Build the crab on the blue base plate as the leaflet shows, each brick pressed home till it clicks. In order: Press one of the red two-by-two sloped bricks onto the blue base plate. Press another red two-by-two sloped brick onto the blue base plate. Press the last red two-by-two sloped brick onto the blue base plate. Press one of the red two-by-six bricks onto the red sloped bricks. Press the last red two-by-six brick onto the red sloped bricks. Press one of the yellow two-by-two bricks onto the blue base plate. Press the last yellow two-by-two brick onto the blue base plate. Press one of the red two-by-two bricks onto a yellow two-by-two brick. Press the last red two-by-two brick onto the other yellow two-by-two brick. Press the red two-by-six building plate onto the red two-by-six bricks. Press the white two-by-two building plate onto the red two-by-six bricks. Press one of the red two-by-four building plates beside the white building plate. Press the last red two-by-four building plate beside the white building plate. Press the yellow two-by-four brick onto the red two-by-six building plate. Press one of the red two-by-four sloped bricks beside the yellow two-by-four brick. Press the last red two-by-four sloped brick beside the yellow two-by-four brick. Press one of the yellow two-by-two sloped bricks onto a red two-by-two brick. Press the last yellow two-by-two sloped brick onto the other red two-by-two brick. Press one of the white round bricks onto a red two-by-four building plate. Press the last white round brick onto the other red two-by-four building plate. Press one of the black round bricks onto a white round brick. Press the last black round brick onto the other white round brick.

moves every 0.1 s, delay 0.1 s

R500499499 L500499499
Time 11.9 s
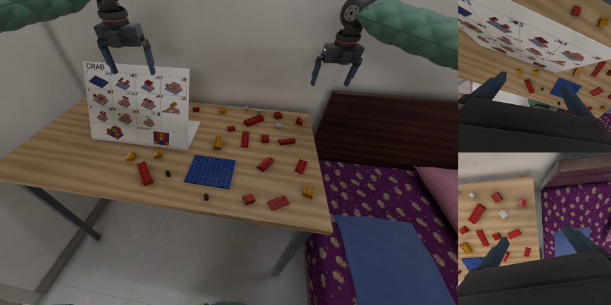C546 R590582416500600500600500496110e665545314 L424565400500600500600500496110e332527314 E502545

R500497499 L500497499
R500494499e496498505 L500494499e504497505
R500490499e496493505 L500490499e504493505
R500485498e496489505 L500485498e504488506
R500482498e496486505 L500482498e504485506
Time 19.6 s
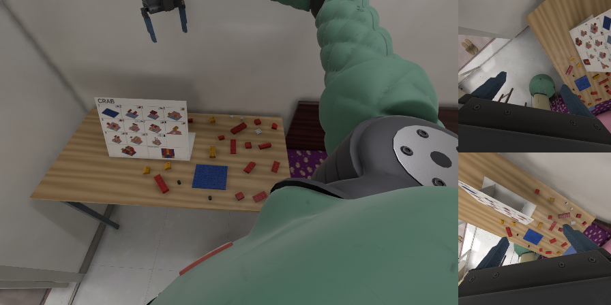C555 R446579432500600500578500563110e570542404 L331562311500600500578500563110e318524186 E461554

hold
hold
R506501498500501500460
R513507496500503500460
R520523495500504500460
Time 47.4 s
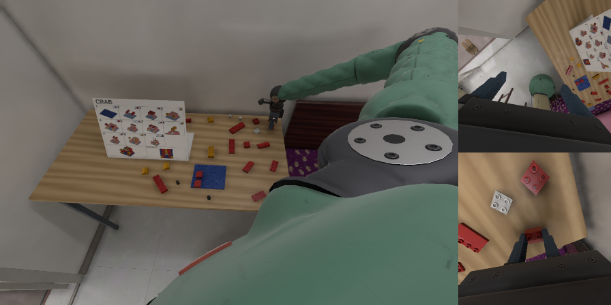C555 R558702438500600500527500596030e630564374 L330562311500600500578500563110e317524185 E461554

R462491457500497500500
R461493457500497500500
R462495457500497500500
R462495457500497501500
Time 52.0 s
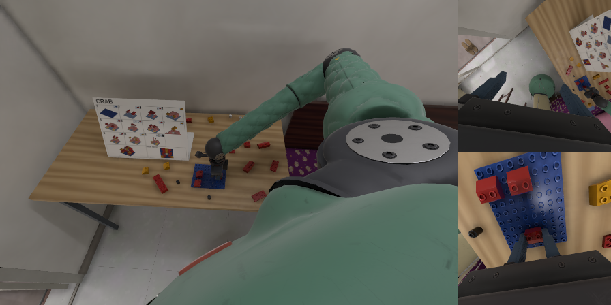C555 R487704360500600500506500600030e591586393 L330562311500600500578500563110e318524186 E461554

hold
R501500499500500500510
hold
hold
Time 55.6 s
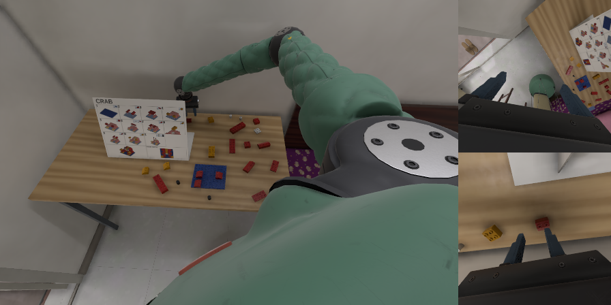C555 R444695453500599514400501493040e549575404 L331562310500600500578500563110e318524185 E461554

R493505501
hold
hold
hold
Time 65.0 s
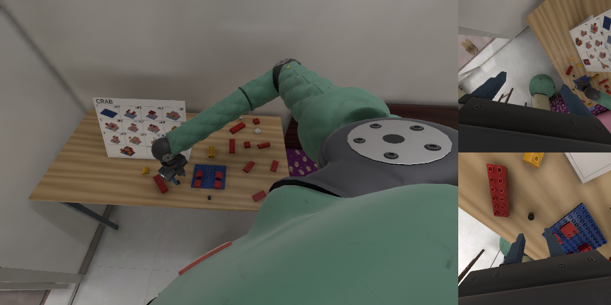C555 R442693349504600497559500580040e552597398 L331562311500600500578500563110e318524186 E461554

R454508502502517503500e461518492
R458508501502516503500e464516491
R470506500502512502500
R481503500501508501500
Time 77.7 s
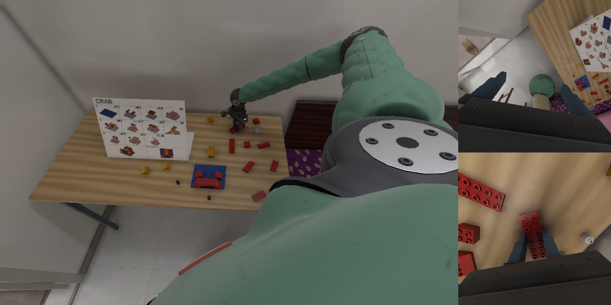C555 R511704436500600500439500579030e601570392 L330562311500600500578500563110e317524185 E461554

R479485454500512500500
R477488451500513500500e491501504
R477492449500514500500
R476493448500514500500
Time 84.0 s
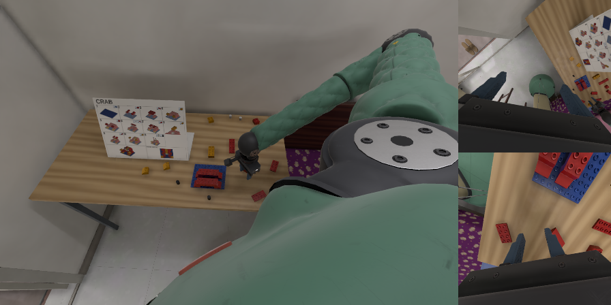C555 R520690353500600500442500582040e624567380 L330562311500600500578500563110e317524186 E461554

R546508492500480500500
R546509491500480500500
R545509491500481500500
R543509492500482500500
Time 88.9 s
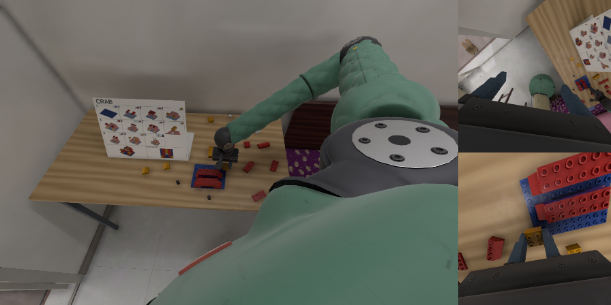C555 R494699369500600500400500509030e598577392 L330562311500600500578500563110e318524186 E461554

R492502502
hold
hold
R500499499
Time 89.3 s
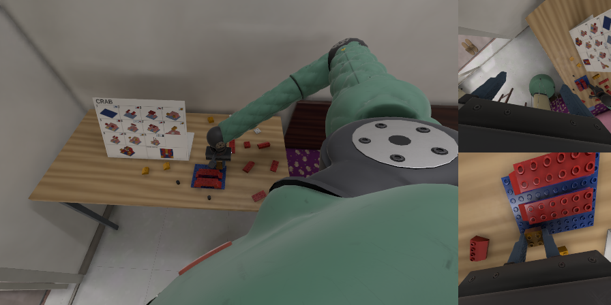C555 R488701371500600500400500507030e593579394 L330562311500600500578500563110e318524186 E461554

R500500499
R500504500
R500508500
R500506498
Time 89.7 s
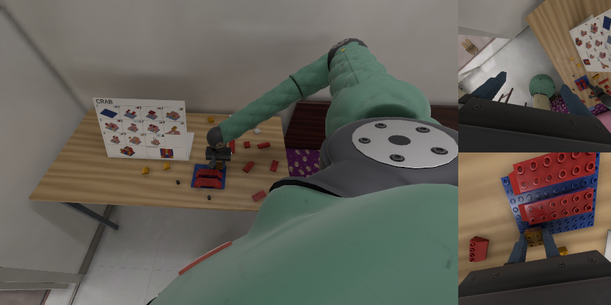C555 R488702371500600500400500507030e593580394 L330562311500600500578500563110e317524186 E461554

R501502497
hold
R502500499
hold
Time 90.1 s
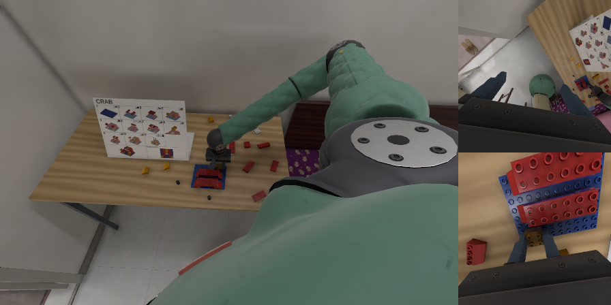C555 R488704371500600500400500507030e592581394 L330562311500600500578500563110e318524186 E461554

R502501501
R501502500
R500504500
R500507499
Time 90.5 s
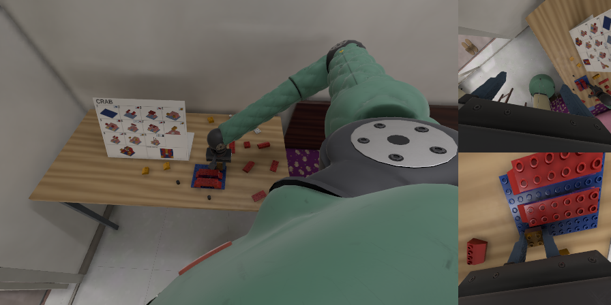C555 R488704371500600500400500507030e592580394 L330562311500600500578500563110e318524186 E461554

R500510499
hold
hold
R501505499
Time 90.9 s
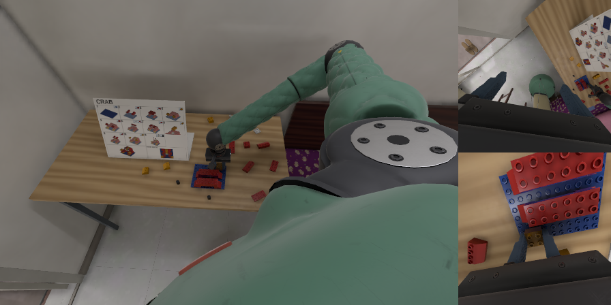C555 R488704372501600500400501507030e591581395 L330562311500600500578500563110e317524187 E461554

R501500499
hold
hold
R500500499500500501510
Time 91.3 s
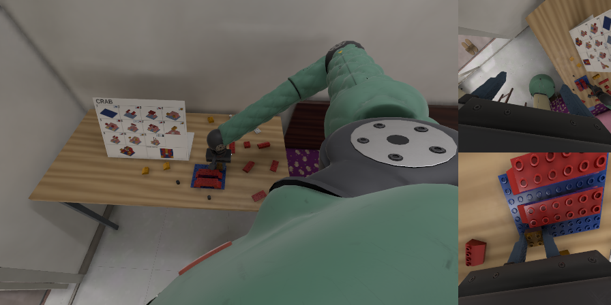C555 R488705371500600500400500507030e592581394 L330562311500600500578500563110e318524186 E461554

hold
hold
hold
R501497499
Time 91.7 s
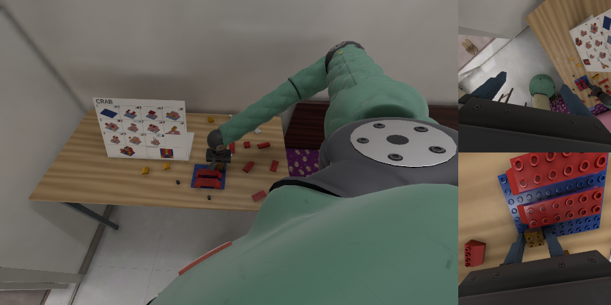C555 R488705371500600500400500507040e592581394 L330562311500600500578500563110e317524186 E461554

R501489499
R501479500
R501467506500505500500e505483502
R502461513500512500500e509482500
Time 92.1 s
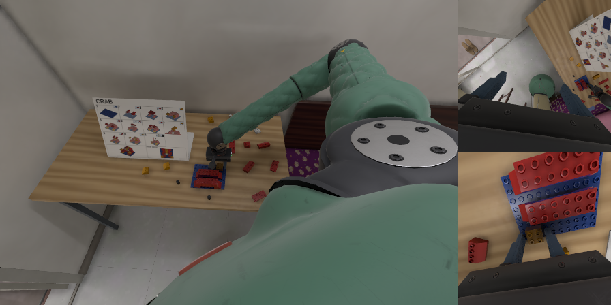C555 R488701371499600500400500507040e594579394 L330562311500600500578500563110e318524186 E461554

R503471524500522500500e510488498
R504485533500531499500e507496498
R503495538500535499500e502498500
R502499539500536500500
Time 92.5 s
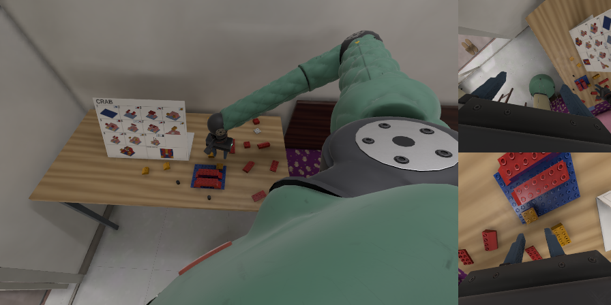C555 R489689381500600500407500536040e599573393 L330562311500600500578500563110e317524186 E461554

R501500539500535500500
R500501537500535500500
R499501537501535500500
R497501537501536500500e489505504
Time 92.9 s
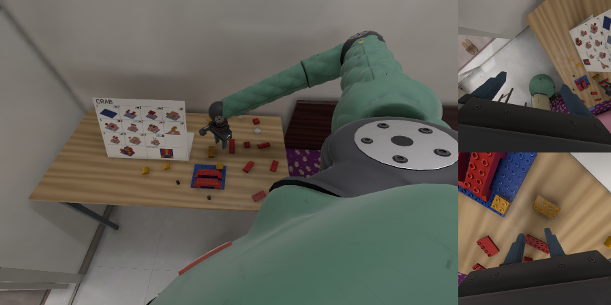C555 R489690397500600499436501577040e601574392 L330562311500600500578500563110e317524186 E461554

R496502537501536500500e484505506
R494502537500536500500e483506506
R493503536500535500500e481509506
R492503536501534500500e480509506
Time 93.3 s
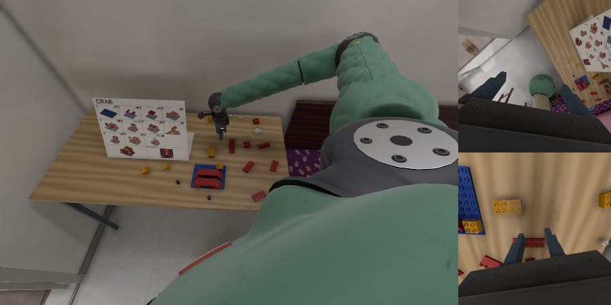C555 R488691413500600500484500599040e597575393 L330562311500600500578500563110e317524186 E461554

R491503536501535500500e477510507
R490503534500535500500
R488504535500535500500
R487504535501535500500
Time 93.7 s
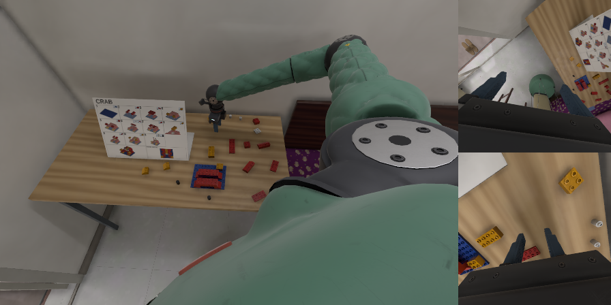C555 R484693428500600499535501594040e591578395 L330562311500600500578500563110e318524185 E461554

R485504535501536500500
R484504534501535500500e466512507
R484504533501534500500e464511507
R485503529501530500500
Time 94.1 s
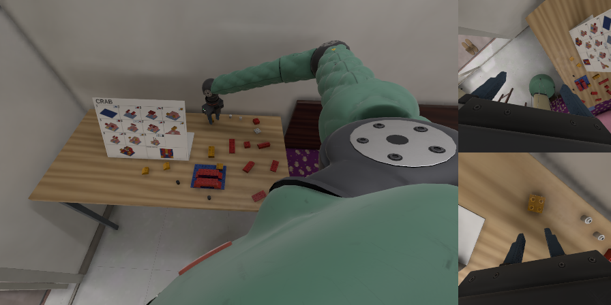C555 R478696444500600499577500564040e581582397 L330562311500600500578500563110e318524185 E461554

R488502521501522500500
R493501513501515500500
R497499505
R500498501500502500500
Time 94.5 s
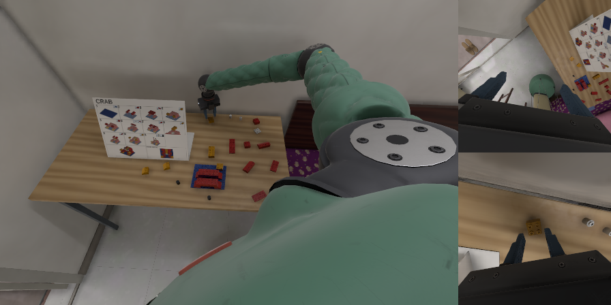C555 R473698453500600500594500534040e573585398 L331562311500600500578500563110e318524185 E461554

hold
hold
R500508499
R500517499501501500500
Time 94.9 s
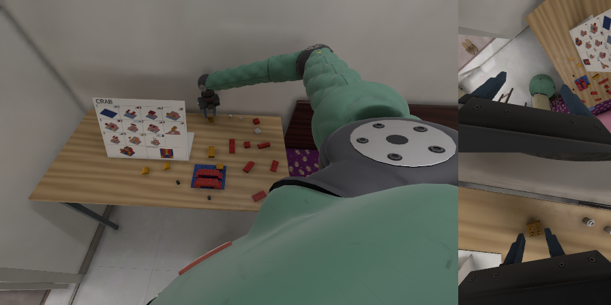C555 R473698454500600499595500532040e572585398 L331562311500600500578500563110e318524185 E461554

R500519499
R500515500
R501508499
hold
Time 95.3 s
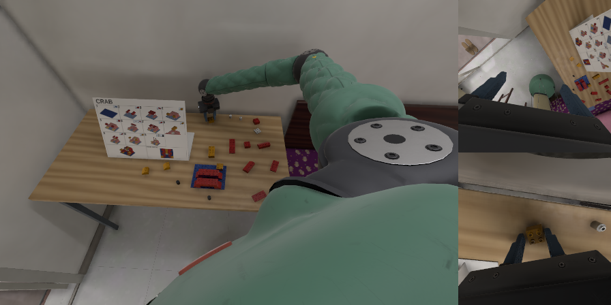C555 R472705454500600500595500531040e570589398 L331562311500600500578500563110e318524185 E461554

hold
hold
hold
hold
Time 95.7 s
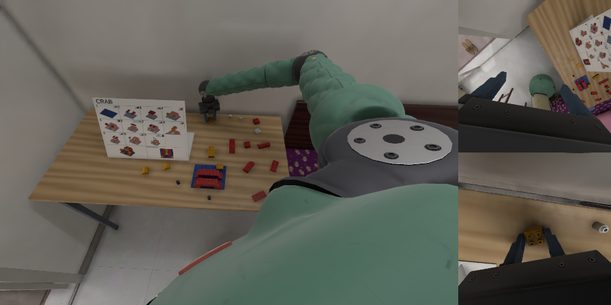C555 R473706454500600500595500531040e570590398 L331562311500600500578500563110e318524185 E461554

R500499499500500500460
hold
hold
hold
R502494497
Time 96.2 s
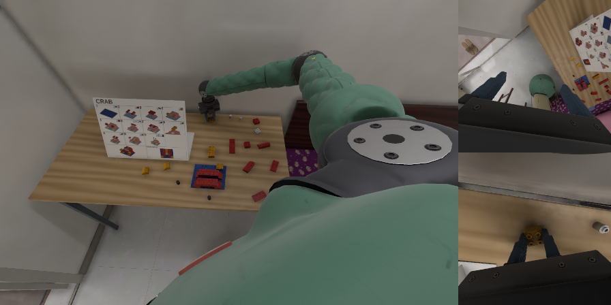C555 R473706454500600500595500531030e570590398 L331562311500600500578500563110e318524185 E461554

R505487492e500495502
R510481482500502500500e511490501
R516478468500504500500e523489498
R519478458499506500500e529490495
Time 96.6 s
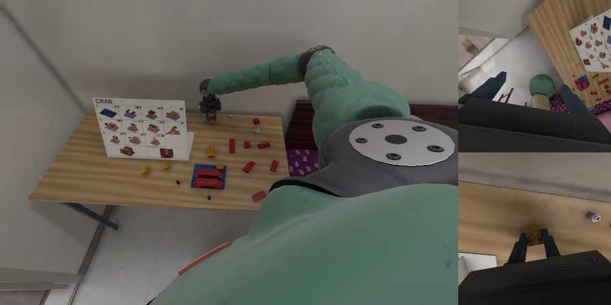C555 R475701448500600501596499529030e574586398 L331562310500600500578500563110e318524185 E461554

R519479453499506500500e528490494
R515482450499506500500e524492494
R511486448499507500500e519494495
R507488446500507500500
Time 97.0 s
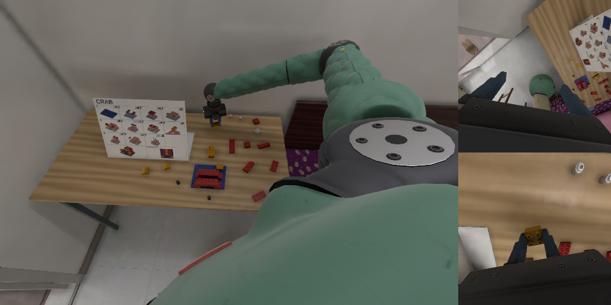C555 R482693429500600500598500521030e589581395 L330562311500600500578500563110e317524185 E461554

R502488447500507500500
R497490446499507500500
R491492446499507500500
R486495446500507500500
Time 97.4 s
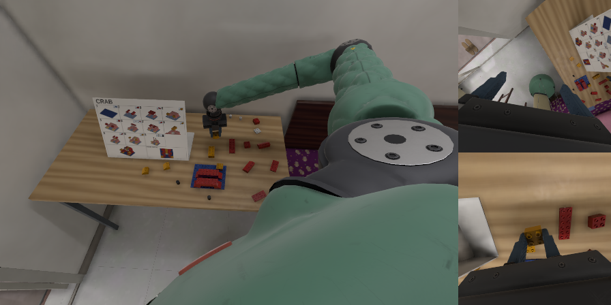C555 R482689407500600500599500510030e596579393 L330562311500600500578500563110e317524186 E461554

R481498447500508500500e481510505
R477502451499507500500
R474506453499506500500
R473514457500506500500
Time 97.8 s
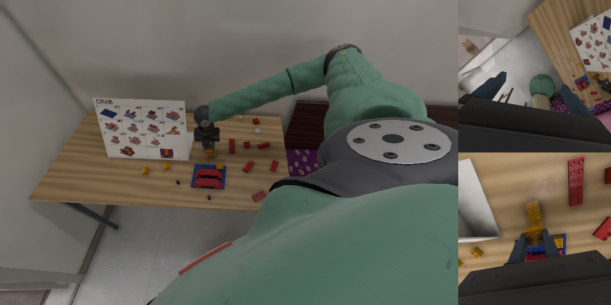C555 R474689386500600500600500500030e591583394 L330562311500600500578500563110e317524186 E461554

R475522465500505500500
R482523476500503500500e470521502
R491520486500502500500e479514501
R497512495
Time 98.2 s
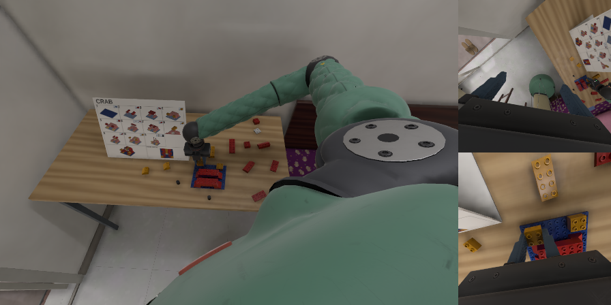C555 R465698374501600500600499494030e580593395 L330562311500600500578500563110e318524186 E461554

R500505498
hold
hold
R501499500
hold
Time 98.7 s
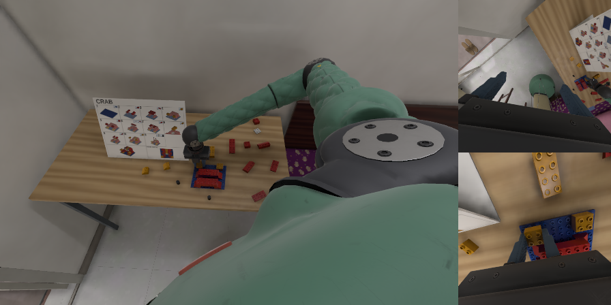C555 R464701373500600500600500493030e578594395 L330562311500600500578500563110e318524186 E461554

hold
R502499500
hold
hold
R501499500
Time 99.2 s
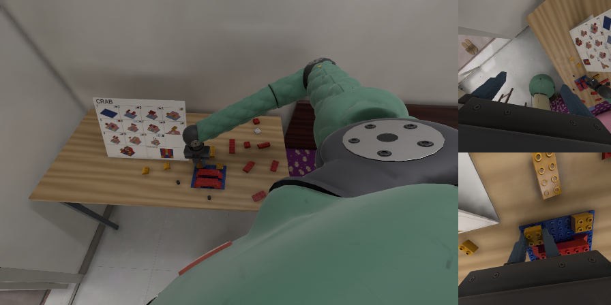C555 R465701373500600500600500493030e578594395 L330562311500600500578500563110e318524186 E461554

hold
R501500500
R501504499
R501508498
R501506499
R501502501
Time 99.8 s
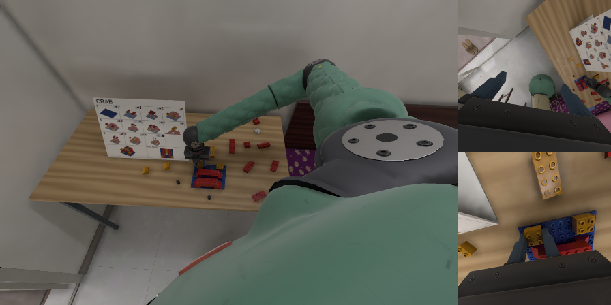C555 R465703373501600500600499493030e578595394 L330562311500600500578500563110e318524186 E461554

R500500501
hold
R499500499
hold
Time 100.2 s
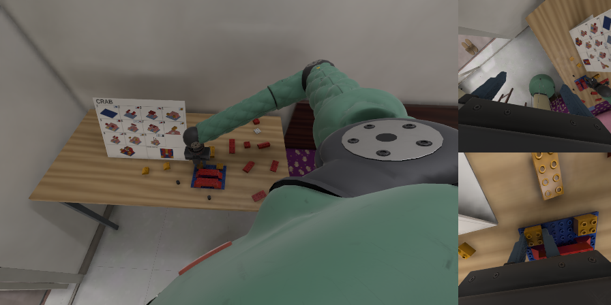C555 R465704373501600500600499493030e577596394 L330562311500600500578500563110e318524186 E461554

R501502499
R502503500
R502505500
R502508500
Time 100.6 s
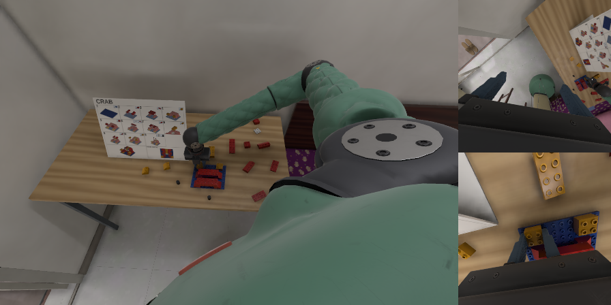C555 R464704373500600500600500493030e577596394 L330562311500600500578500563110e318524186 E461554

R502507500
hold
R502503500
R502500500
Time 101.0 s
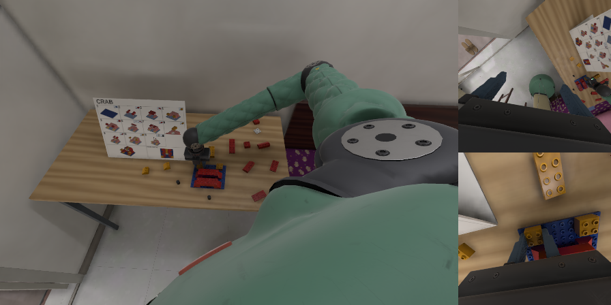C555 R464705374500600500600500493030e577597395 L330562311500600500578500563110e318524187 E461554

R502499500
hold
hold
hold
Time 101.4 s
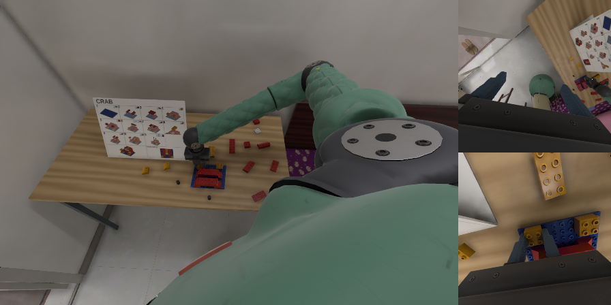C555 R464705373500600500600500493030e577596394 L330562311500600500578500563110e318524186 E461554

hold
hold
R501499499500499500510
hold
hold
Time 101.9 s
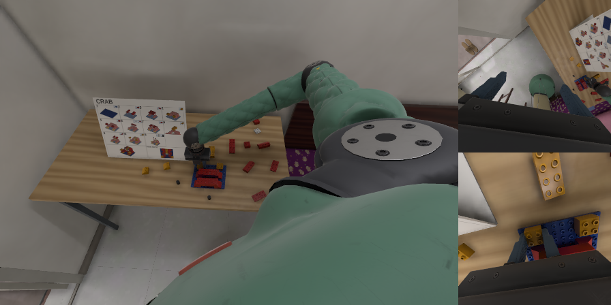C555 R465705373500600500600500494030e577596394 L330562311500600500578500563110e318524186 E461554

hold
R501496500
R501488500
R502477500e501489504
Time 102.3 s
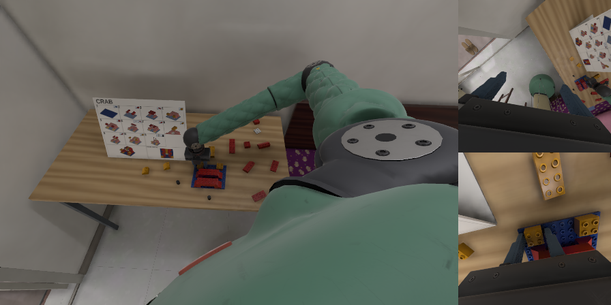C555 R465704373500600500600500494040e578596394 L330562311500600500578500563110e318524186 E461554

R506465502e507483504
R514463507500499500500e516481502
R529475516500497500500e528480498
R540491522500496500500e534483494
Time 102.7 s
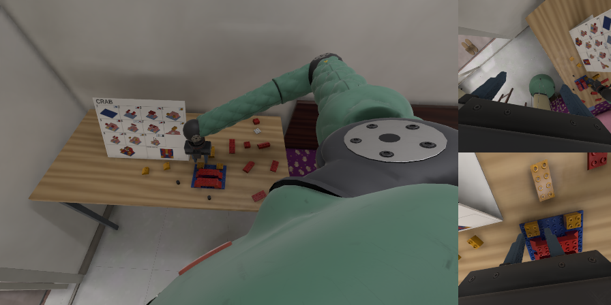C555 R467692375500600500600500494040e583589395 L331562311500600500578500563110e318524186 E461554

R545499525499496500500e536485491
R546502526499496500500e534485490
R546504526500495500500e532484490
R544505525500495500500
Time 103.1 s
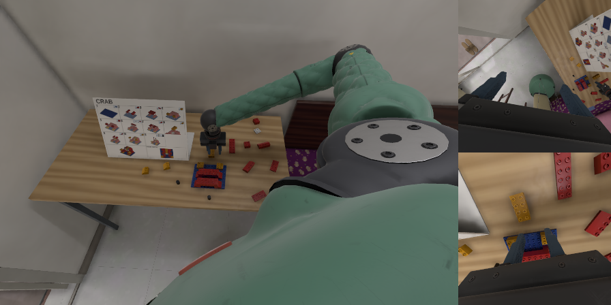C555 R485690385500600499600500501040e599582391 L330562311500600500578500563110e317524186 E461554

R544506524500496500500
R544506524500496500500
R545507525501496500500
R544507525501496500500
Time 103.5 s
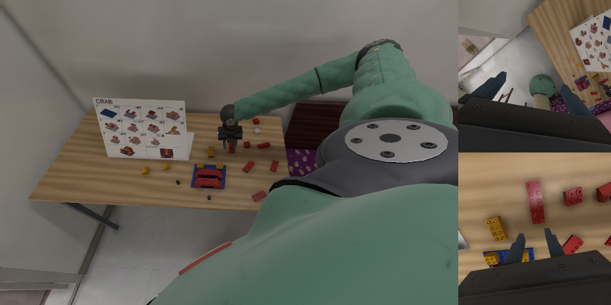C555 R503693396500600499600500507040e613576385 L330562311500600500578500563110e317524186 E461554

R540507522500496500500
R535506519500496500500
R526504514e505495497
R515502508
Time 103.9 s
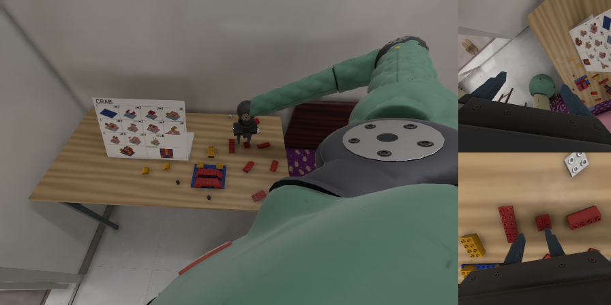C555 R520697406500600500599500513040e622571379 L330562311500600500578500563110e317524186 E461554

R506500503500499499500
hold
hold
hold
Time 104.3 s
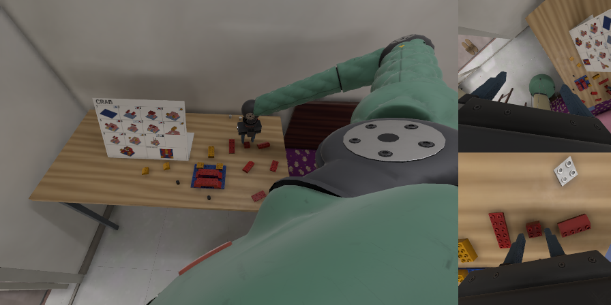C555 R524698408500600499599500515040e624570379 L330562311500600500578500563110e317524186 E461554

hold
hold
R500497498
R499497498
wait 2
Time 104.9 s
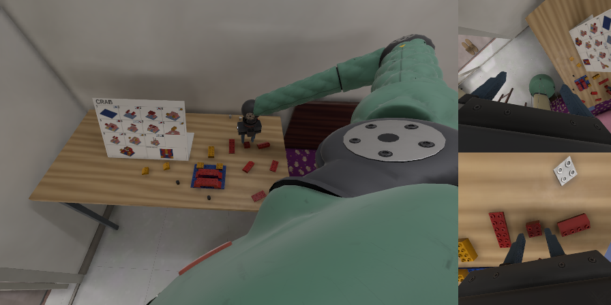C555 R524698408500600499599500515040e624570379 L330562311500600500578500563110e317524186 E461554

hold
R500503498
R500508498
R500515499501501500500
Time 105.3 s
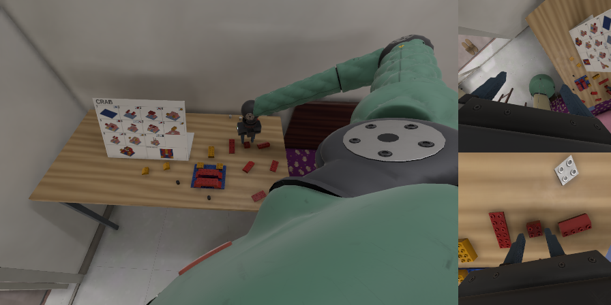C555 R524699407500600499599500515040e623571379 L330562311500600500578500563110e317524186 E461554

R500518500
R500515499
R500509499
R500503499
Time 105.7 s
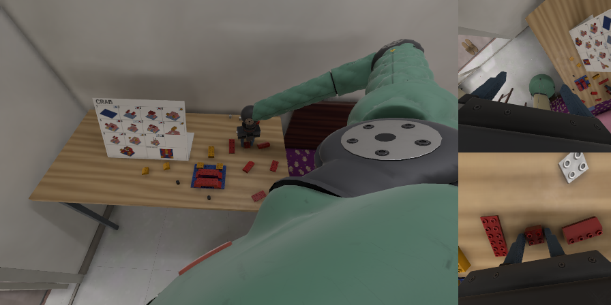C555 R524706408500600500599500514040e621574380 L330562311500600500578500563110e317524186 E461554

hold
hold
hold
R500498499500500500460
hold
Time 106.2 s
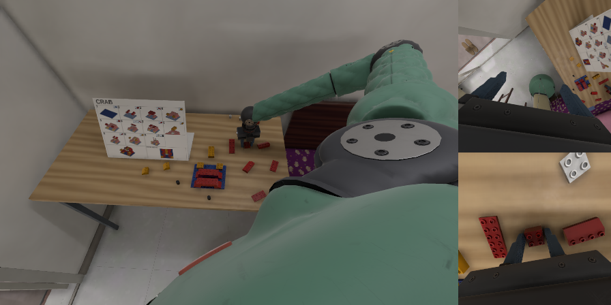C555 R524707408500600500599500514040e620574380 L330562311500600500578500563110e317524186 E461554

hold
hold
R500497498
R496492494
R490486489500502500500
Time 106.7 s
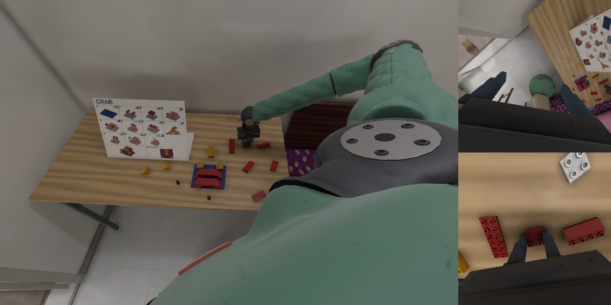C555 R524707407500600500599500514030e621574380 L330562311500600500578500563110e317524186 E461554

R479483478500504500500
R469483467500505500500e484505510
R463486462500506500500
R460488461500506500500
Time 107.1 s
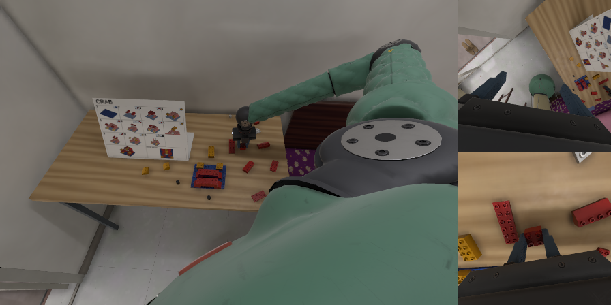C555 R516701399500600500600500509030e619574381 L330562311500600500578500563110e317524186 E461554

R461491460500506500500
R462492460500506500500
R463493461500506500500e468518513
R467495465500506500500e468517512
